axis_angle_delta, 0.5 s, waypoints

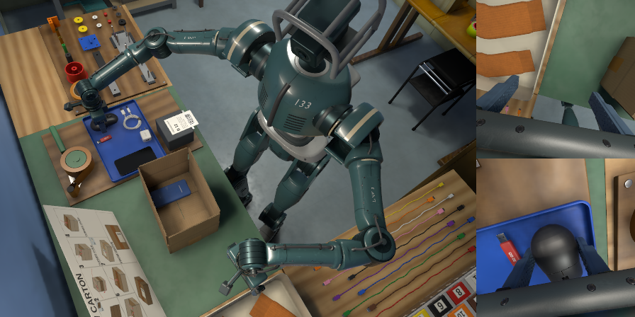R 468 -562 31, -1 -1 -100, -26 -96 1, 63. L 510 256 247, -1 0 -100, -17 -99 0, 110. Base. Camera 742 317 1268, -41 -28 -87, -71 70 11

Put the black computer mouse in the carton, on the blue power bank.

right position: -0.1 2.7 6.4; rotation: 0.35 -0.91 -0.20 0.1; gripper: 5.2
left position: 0.0 0.0 0.0; rotation: 0.79 0.61 0.05 0.1
base: 0.0 0.0 0.0
